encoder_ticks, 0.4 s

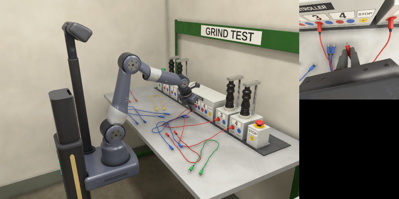R joints 0 24 87 9 45 -20, 579 24 943, 41 11 -90, 26 -97 0, 11. Torso joints 395. Base. Camera -241 -1162 1581, 38 85 -37, 90 -43 -5
2049,2326,3034,2149,2556,1822,11,395,0,0,2048

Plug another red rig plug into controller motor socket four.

1966,2417,2966,1999,2520,2160,0,395,0,0,2048
